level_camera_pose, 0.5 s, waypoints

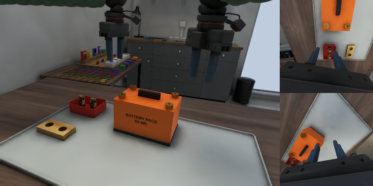R 175 134 475, 0 100 1, 49 1 -87, 45. L -87 135 679, 0 100 0, -57 0 -82, 45. Camera 389, 2 38 92, 100 -5 0
R544534369500600501549501413045 L478534420500600500443500418045

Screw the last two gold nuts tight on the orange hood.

R547532367500600500549500413045 L475532421500600500443500418045
